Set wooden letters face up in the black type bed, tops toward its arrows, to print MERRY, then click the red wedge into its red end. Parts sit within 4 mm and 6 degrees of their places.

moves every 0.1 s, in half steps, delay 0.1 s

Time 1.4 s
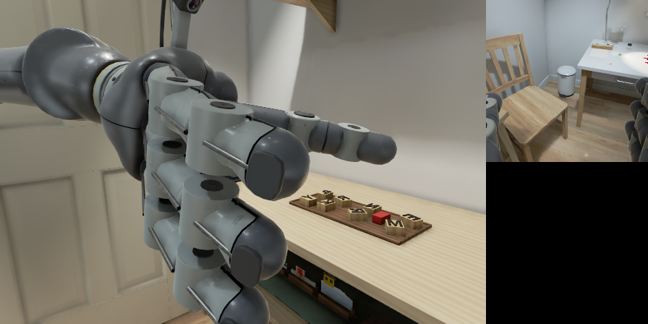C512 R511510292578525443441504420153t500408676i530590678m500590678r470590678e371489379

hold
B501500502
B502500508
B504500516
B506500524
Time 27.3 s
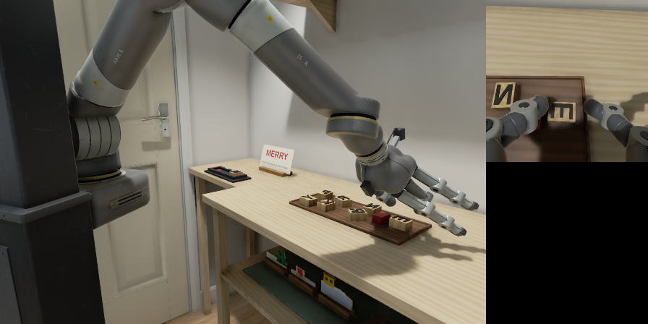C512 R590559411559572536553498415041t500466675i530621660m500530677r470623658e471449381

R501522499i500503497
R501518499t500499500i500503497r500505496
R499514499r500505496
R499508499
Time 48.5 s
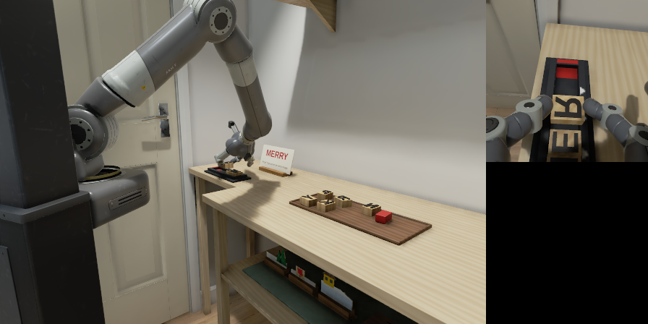C512 R482561546457562566582496557036t500471676i530599674m500530678r470599674e482451435

R500520500
R500518500
R501516499
R503512497
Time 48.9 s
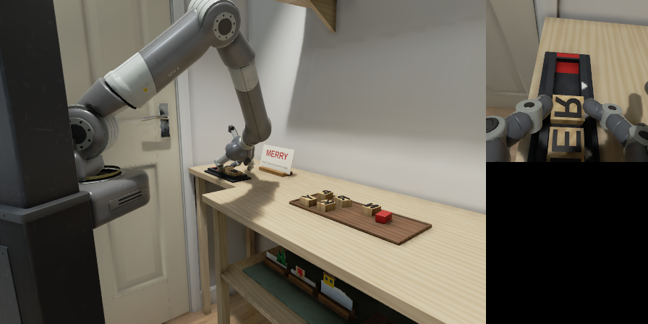C512 R482565546457562566582496557036t500471676i530599674m500530678r470599674e484454436

R504506493i500502499r500502500
R504502493t500504499i500503499m500494499r500503499
Rt500503499i500505498r500504498
R501502499i500505497m500495499r500504497
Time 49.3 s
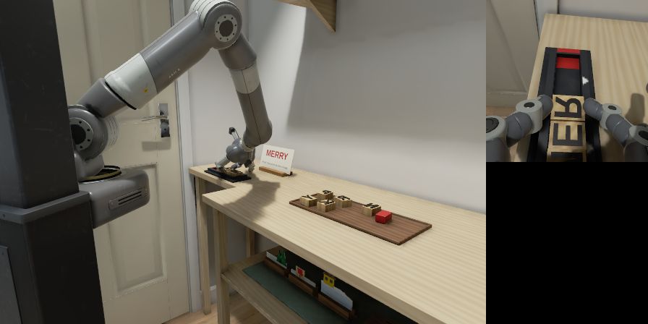C512 R483566545457562566582496557036t500471676i530602673m500530678r470602673e484454435

Ri500505497r500505497
Ri500505497r500505497
Ri500503498m500494498
Ri500501500m500495499r500501500
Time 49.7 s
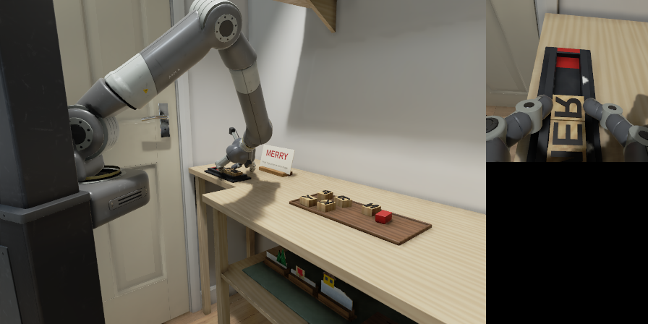C512 R483566545457562566582496557037t500471676i530607670m500530678r470607670e484454435

Rt500501500i500499501m500498500r500499501
Rt500499500i500498501m500501500r500498501
Rt500498500m500502500
Rt500496500m500504500
R500500500t500496500
Rt500496500m500503500
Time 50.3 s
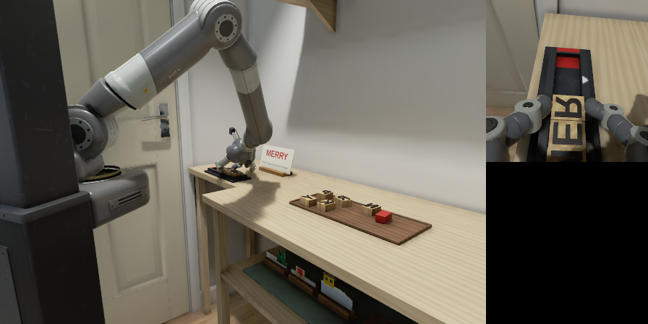C512 R483566545457562566582496557041t500469676i530605671m500533678r470605671e484454435

Rt500496500m500501500
Rt500494500i500503499m500502500r500502499
R500492500t500494500i500510493m500501500r500510493
R500482500t500494500i500514491r500513491
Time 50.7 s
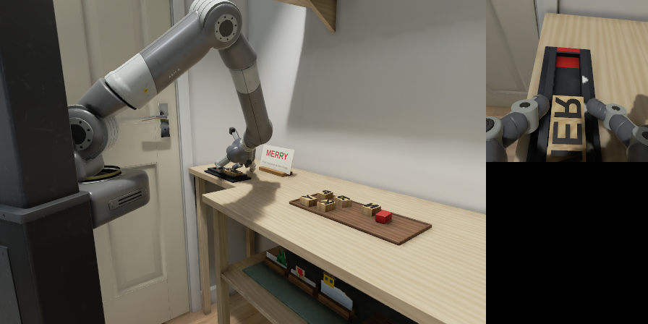C512 R483566545457562566582496557048t500464676i530608670m500535678r470606670e484454435

R501466499t500498500i500513490r500514490
R505454494499504499500t500501500i500510493r500510492
R519452477497512497500r500506495
R534460458493522496500i500503497r500504497
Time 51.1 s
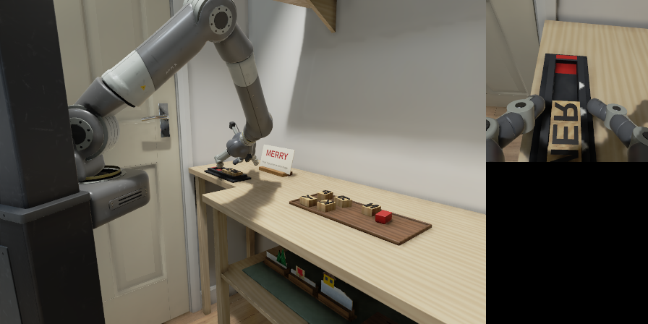C512 R484558544460563567584495555051t500461676i530622659m500535678r470621659e478447432

R553474437488536495500i500502498
R565488424484544494500
R573496415480548495500
R577498413479550497500
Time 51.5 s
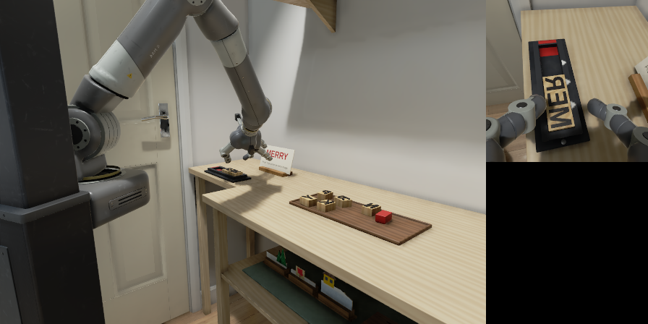C512 R497553529482570569596496529050t500462676i530624657m500535678r470625657e464435426

R577498413480552498500
R577498413479552499500
R579500415477552501500
R580500416479552502500
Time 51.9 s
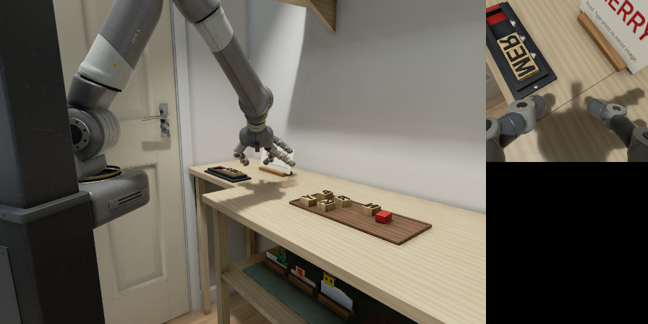C512 R515553510508580559600498490050t500462676i530624657m500535678r470625657e453428427

R581498415479552505500
R581498415478550507500
R582498417479550508500
R583500416481552509500
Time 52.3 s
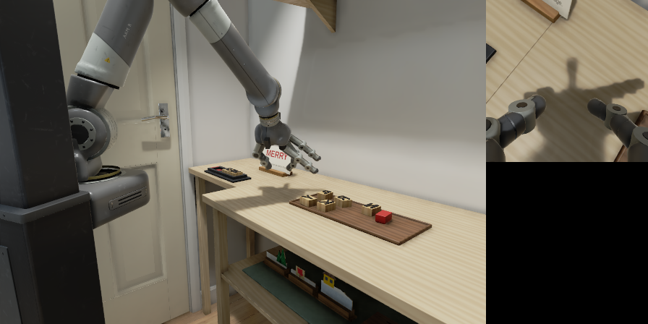C512 R533553490523589540588498453050t500462676i530624657m500535678r470625657e450427432

R584502414481552512500
R584502414482552513500e533524535
R586502416484552515500
R586504416485550516500
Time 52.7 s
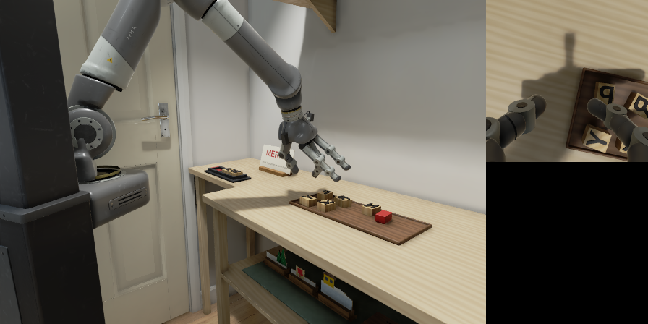C512 R551553471525595520564499423050t500462676i530624657m500535678r470625657e456432439

R579508423489546515500
R567510434491540513500
R548508451492528509500
R529508472496516504500
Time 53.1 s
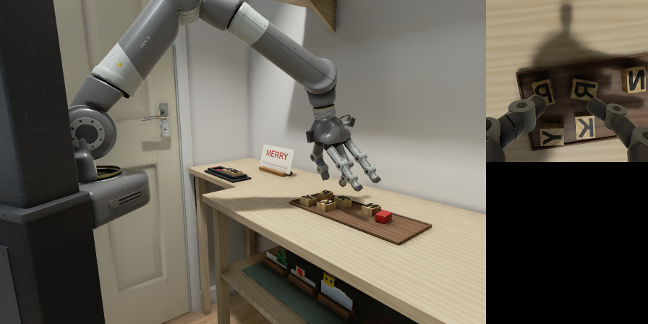C512 R567554455518598506535499406050t500462676i530624657m500535678r470625657e468441445

R512506487
hold
hold
hold
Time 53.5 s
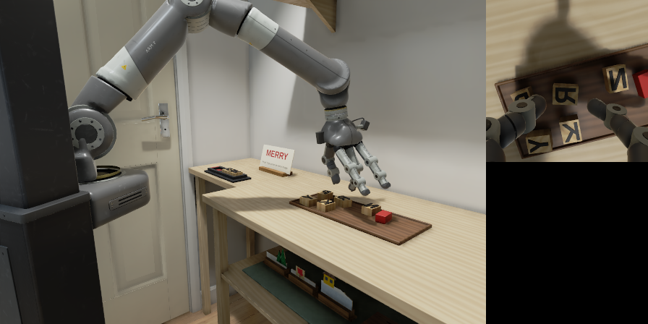C512 R569555452517598504531499405050t500462676i530624657m500535678r470625657e470443445

hold
R500504500m500499500
R500512500t500503500i500499501m500494499r500499501
R500524500t500502500i500501500m500498500r500500499
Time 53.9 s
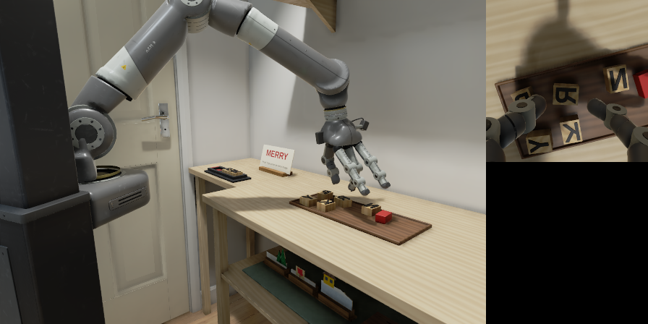C512 R569556452517598504531498405050t500462676i530624657m500535678r470625657e470443445

R501534501t500504500i500499501m500494499r500499501
R500538503t500501500i500501500m500501500r500501499
R500536500
R499526499500502500500t500499500
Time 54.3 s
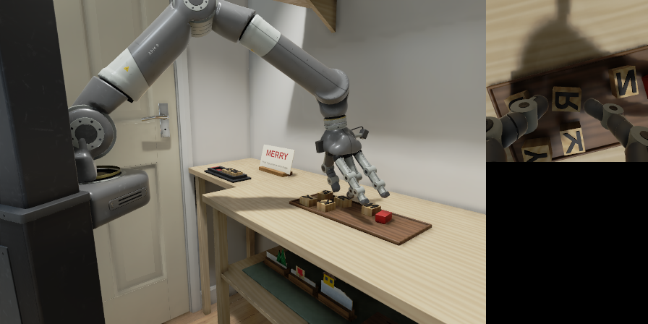C512 R569563452517598504531498405043t500465676i530625657m500531678r470624657e473446446

R499516499
R500506500
hold
hold
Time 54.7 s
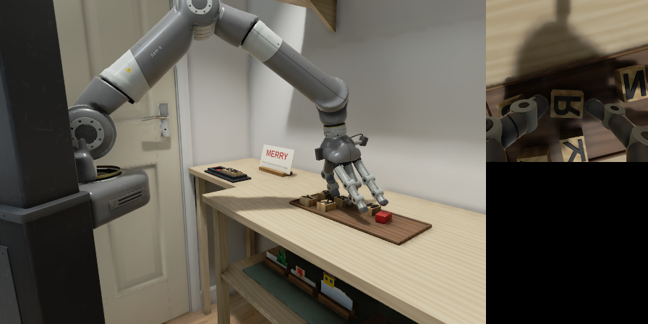C512 R569566452517598504530498405045t500465676i530624658m500533678r470625657e474447446

hold
Rt500504500m500496500
hold
Rt500504500m500496500
Rt500501500i500501499
Rt500505499i500499501m500492498r500497503
Rt500508498i500495504m500487496r500493506
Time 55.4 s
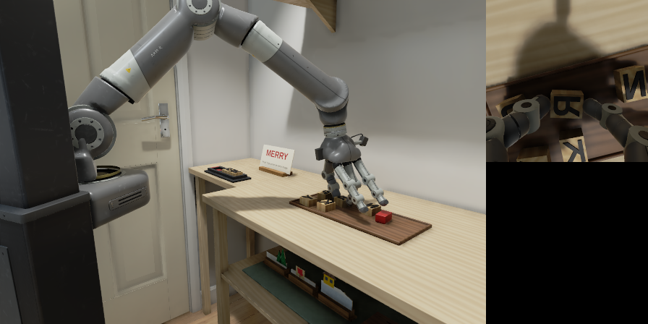C512 R569566452517598504530498405039t500468676i530623658m500529678r470625657e474447446

Rt500510497i500492507m500485495
Rt500511497i500491507m500485496r500492506
R500496500i500492506r500492506
R500488500i500492506r500492506
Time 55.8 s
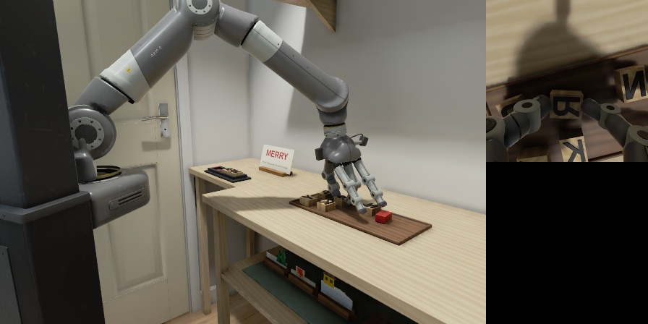C512 R569566452517598504530498405035t500469675i530615665m500527677r470616664e474447446

R499472501i500492505r500492505
R496454504r500492505
R485448516500504500500i500497502r500492505
R469452534500512500500i500496502r500492505
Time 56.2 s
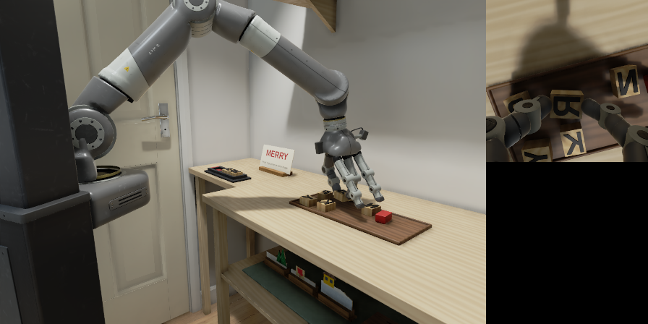C512 R569559453517598504530499405035t500469675i530606671m500527677r470607670e469443446

R449466556499520501500i500495503r500493504
R431482578499528501500i500497501
R420494592499532501500i500497501
R413498597500534500500i500497501r500498501e437482545
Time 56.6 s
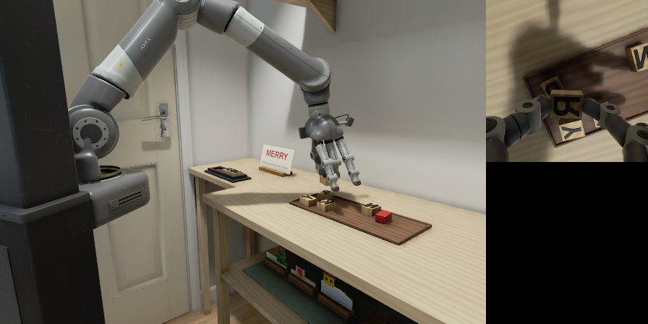C512 R556553467518598501513499401035t500469675i530602673m500527678r470599675e457437455

R412500598500534500500i500495502r500498501e437486542
R413500597499534501500i500495502e440494545
R411500600499534501500e441500546
R412500598499534501500e442502545
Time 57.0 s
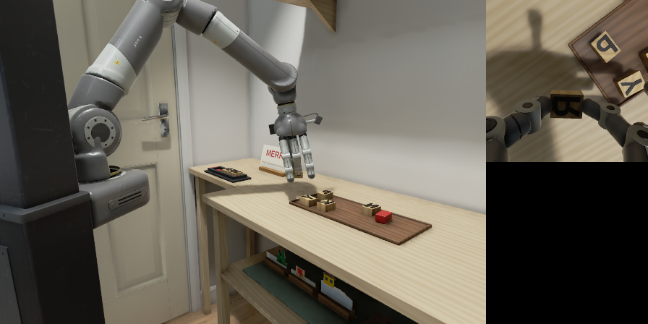C512 R537553488517598497486499401035t500469675i530597675m500527678r470598675e443435464

R412500598500536500500e445508545
R415500598500534500500
R412502598499534501500
R412502598499534501500
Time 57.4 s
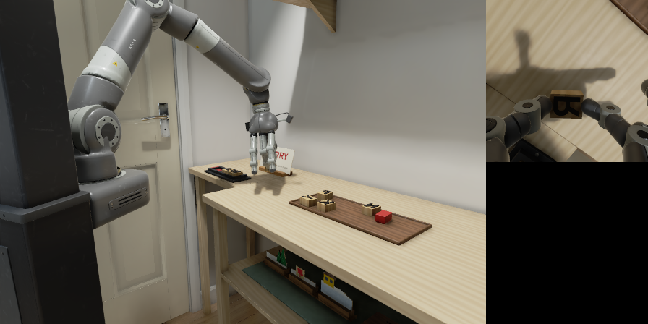C512 R518552510516598492461499408035t500469675i530596676m500527678r470598676e431438474

R412500598500534500500
R413500597500534500500
R413502597500534500500
R413508597500534500500
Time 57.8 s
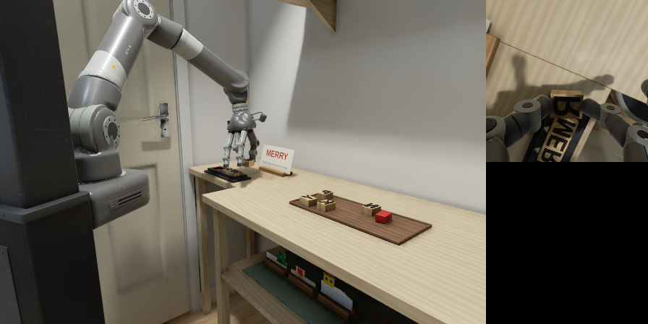C512 R498553531513598488438498422035t500469675i530596676m500527678r470598676e419444484

R419512591500532500500e453548554
R428518581501528501500e443562559
R443522565501522501500e446564553
R462520541500514500500e460550537
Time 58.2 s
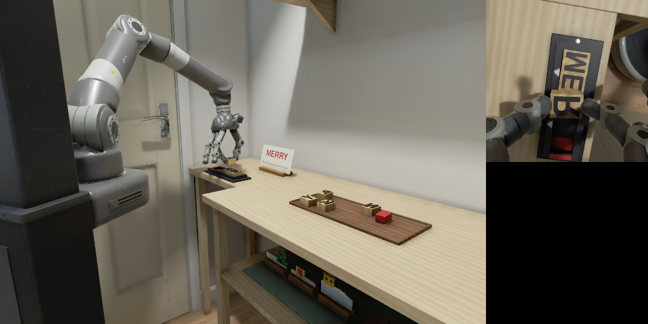C512 R481556551509598485421498439035t500469675i530596676m500527678r470598676e408456496

R482514519501508501500e477532522
R496506507501502501500e486518512
R501502501e492508506
hold
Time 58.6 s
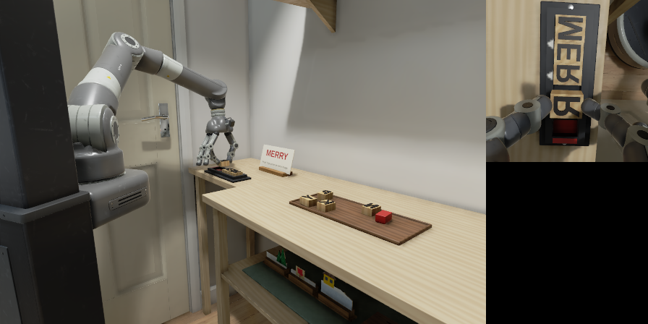C512 R477558555509598485418498443035t500469675i530596676m500527678r470598676e404461500

hold
hold
R499500499
Re492508503
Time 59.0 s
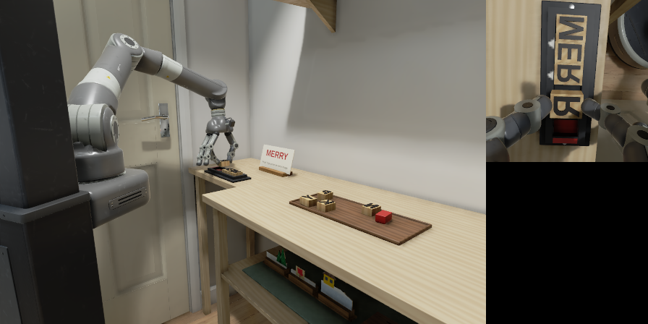C512 R477558555508598485418498443035t500469675i530596676m500527678r470598676e404461500

R499502499
R497506500e486514506
R499508499e486516509
R499514499e488518510
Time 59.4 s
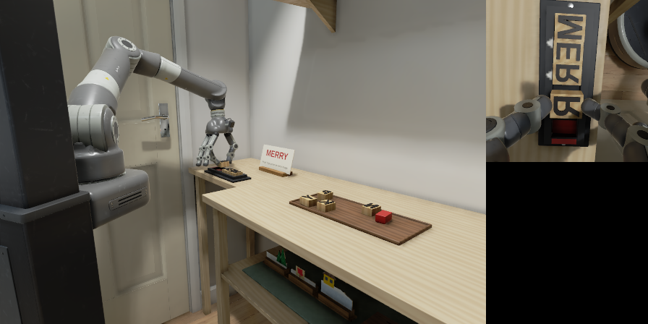C512 R477559555508598485418498443035t500469675i530596676m500527678r470598676e401464501

R500516500e489518509
R501518499e491518510
R501518499
R501514499
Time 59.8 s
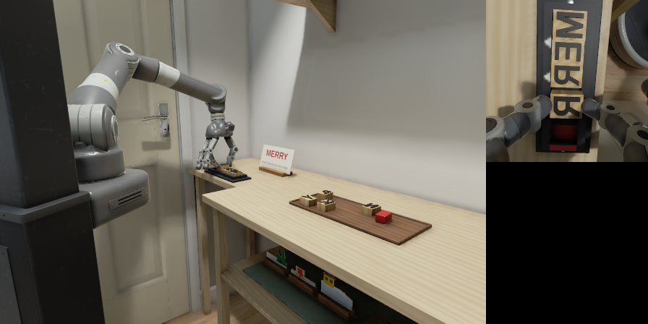C512 R477563554508598485418498443035t500469675i530596676m500527677r470598676e399468503

R503510497
R503508494
R504504493t500509498i500499501m500486496r500499500
Rt500508498m500487496
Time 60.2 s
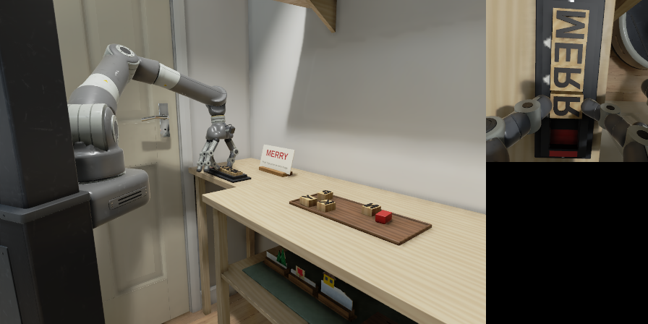C512 R477565554508598485418498443035t500469675i530596676m500527677r470597676e399468504

R503502497r500499500
Rm500488497r500498501
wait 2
Rt500504499m500494498r500500499
Rt500499500m500499500r500501499
Rt500498500m500501500
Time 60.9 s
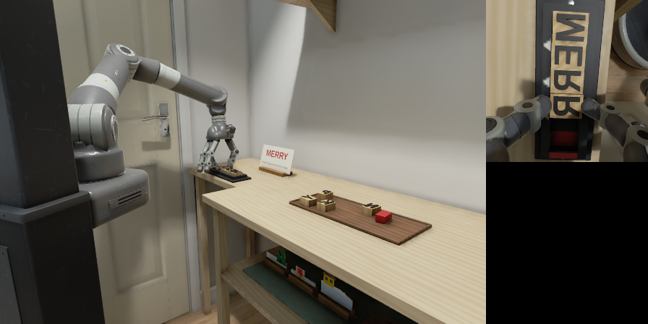C512 R478565553508598485418498443035t500469675i530595677m500527677r470594677e400468504

Rt500497500m500503500
Rm500504500
Rt500498500
hold
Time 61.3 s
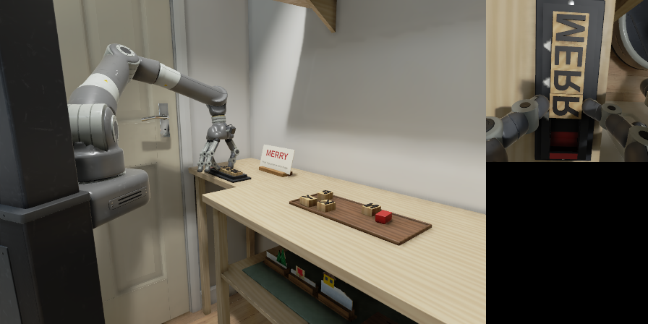C512 R478565553508598485418498443041t500466676i530595677m500529677r470595676e400468504

Rt500500499m500503501
R500496500t500498500i500511494m500507501r500511495
R500488500i500517491m500508501r500520489
R501476499t500497501i500517490r500520488
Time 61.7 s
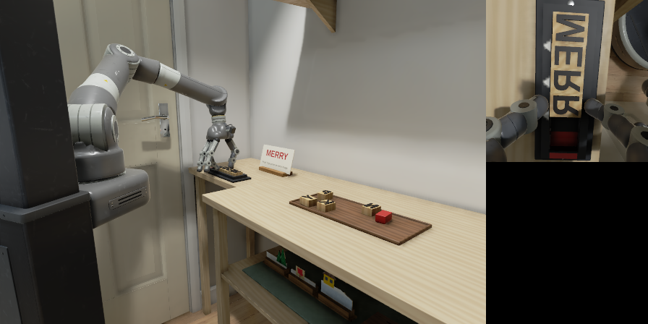C512 R478564553508598485418498443048t500464675i530604672m500535678r470605671e399468503

R503460494i500516489m500501500r500515489
R512452484500494500500i500512491r500511491
R524456465500486500500i500511491r500508493
R540470442500478500500
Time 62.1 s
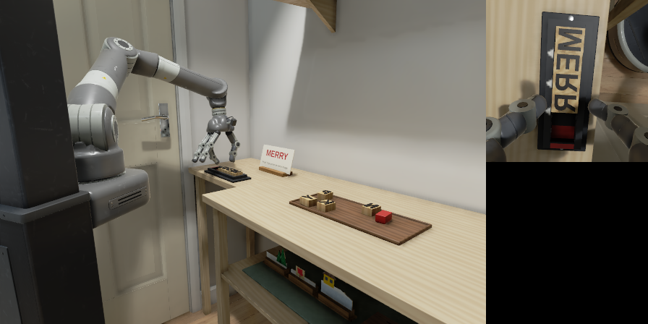C512 R480555549509599485421498438051t500463676i530621661m500536678r470622659e400461500

R556484418500470500500r500503498
R565492402500466500500i500502498
R568498397500462500500
R569500395499462499500
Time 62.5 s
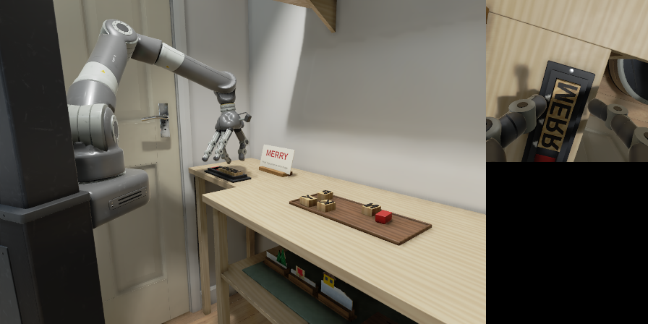C512 R494553529512599489440499420051t500463676i530624657m500536678r470625657e405450491

R571498394499462499500
R571498394499462499500
R571498394500462500500
R571500397500462500500
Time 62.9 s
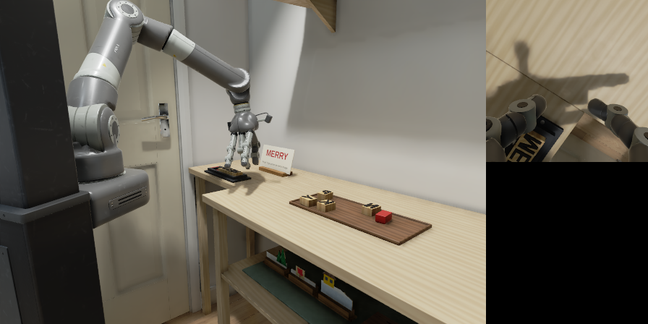C512 R509553506515599493466499406051t500463676i530624657m500536678r470625657e416440481

R571500397499462499500
R569500395499462499500
R569498395500462500500
R572498395500462500500
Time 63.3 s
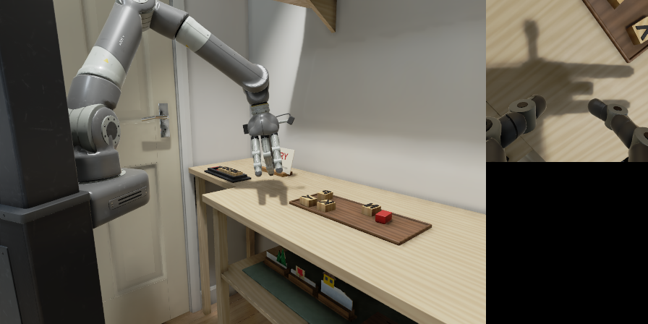C512 R525553483517599498496499400051t500463676i530625657m500536678r470625657e430434469

R569502398500464500500
R564504404500466500500
R557506411500468500500
R547508429499474499500
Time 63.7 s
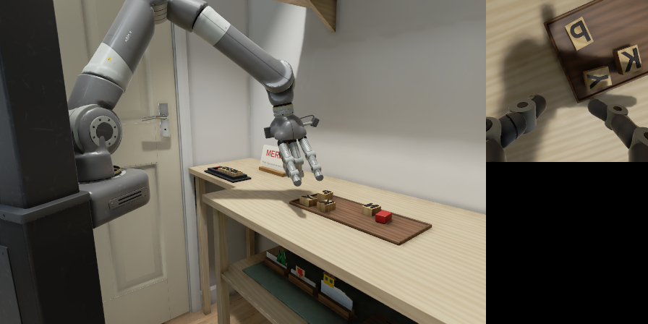C512 R539554462517599502523499403051t500463676i530625657m500536678r470625657e445433458

R532508453500484497500
R517506475501490499500
hold
hold
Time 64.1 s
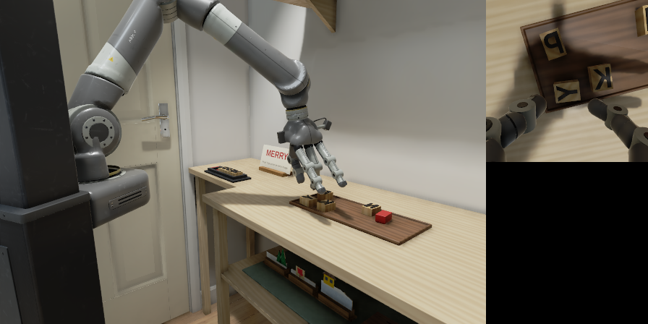C512 R544555455517598504531499405051t500463676i530625657m500536678r470625657e450434455

hold
hold
hold
R500506500t500502500m500499500
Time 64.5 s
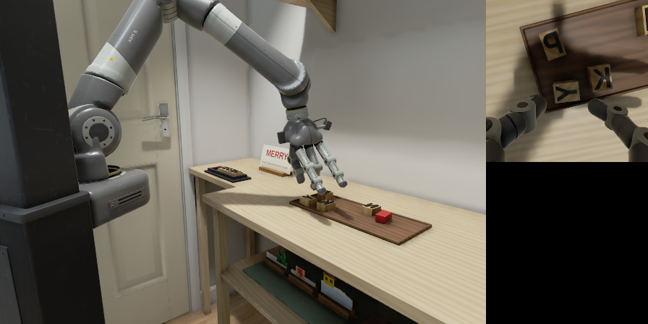C512 R544555455517598504531499405051t500463676i530625657m500536678r470625657e449434455

R500512500t500505499i500497503m500493499r500498501
R500524500t500502500i500500501m500498500r500500499
R500534500t500506499i500497503m500492499r500499501
R500538500500502500500t500499500i500501499m500501501r500502498
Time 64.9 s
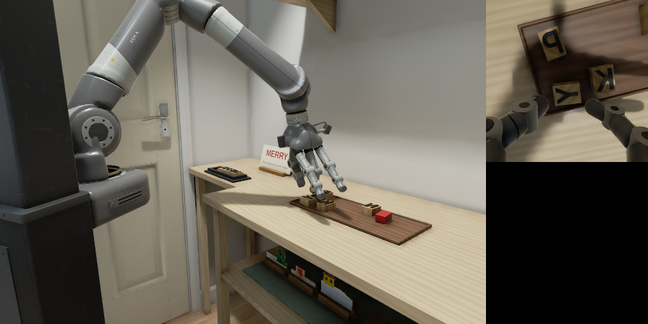C512 R544560455517598504531499405043t500466676i530624658m500532677r470624657e452435456

R500536500
R500528500i500504496
R499516499r500504496
R499506499i500504496r500505496
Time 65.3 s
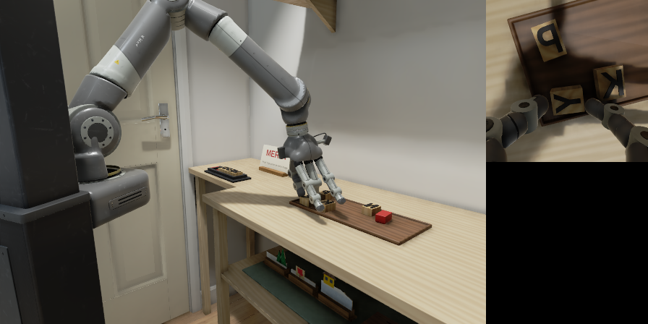C512 R544566455517598504530499405045t500465676i530622660m500533678r470620661e455438458

hold
Ri500503497r500504496
Rr500501499
Rt500504500m500495500
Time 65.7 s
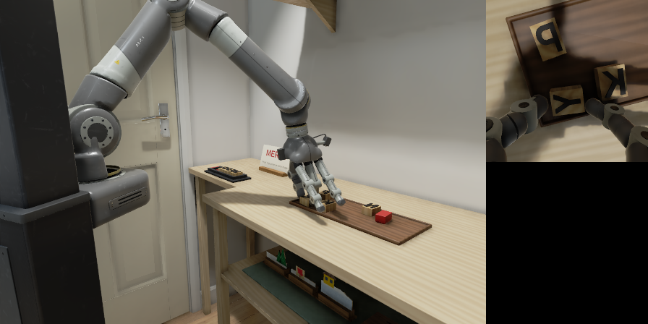C512 R544566455517598504530499405045t500465676i530621660m500533678r470625657e455438458

hold
Rt500504500
Rt500501500m500497499
Rt500505499i500502498m500491497r500497503
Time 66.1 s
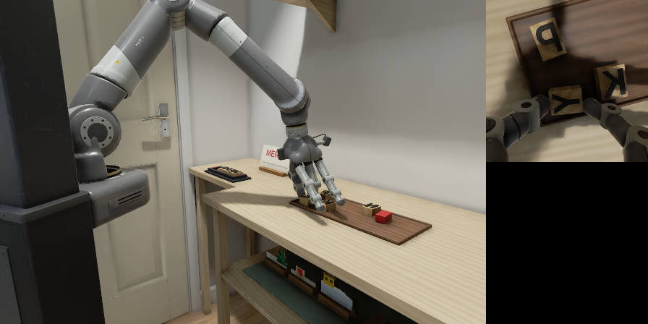C512 R544566455517598504530499405039t500468676i530621661m500529678r470625657e455438458

Rt500509498i500498502m500485496r500493506
R500498500t500510497i500494505m500484495r500493506
R500492500t500511497i500492506r500492506
R500480500i500492506r500492506
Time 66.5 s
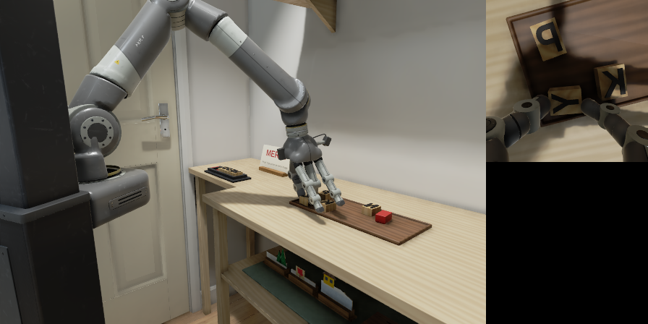C512 R544566455517598504530499405036t500468675i530615665m500527677r470617663e454437458

R497462503t500511497i500494504r500492506
R495450509500504500500i500495504r500492505
R484450526500510500500i500495503r500492505
R471458546499518501500i500495503r500493504
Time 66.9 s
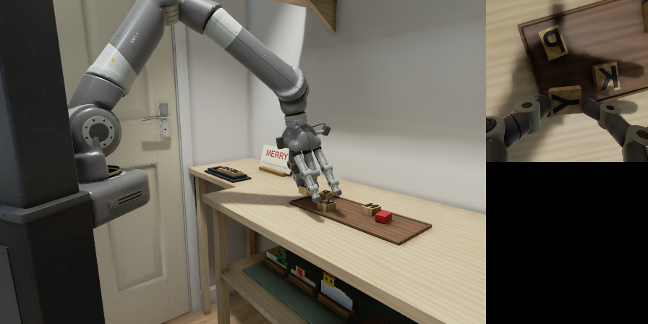C512 R542556458518598504527499404036t500469675i530608670m500527678r470607670e448434457

R451474571499526501500r500492504
R439490590499534499500i500496502m500485496r500493504
R433498599499538499500r500494503
R432500603499538501500i500496502r500495502
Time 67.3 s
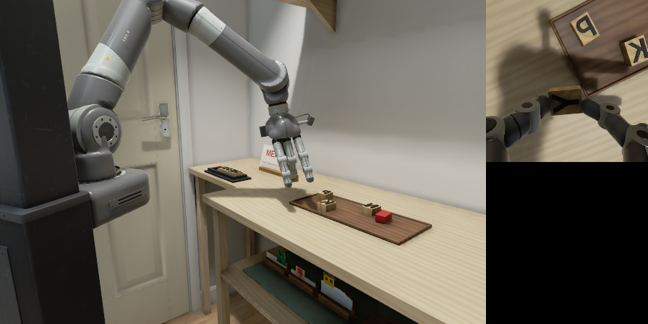C512 R530553476518598499503499400036t500469675i530603673m500527678r470599674e434433465

R432500603499538501500i500496502
R432502603500540500500r500497501
R431500605500540500500e441526549
R432500603500538500500i500497501
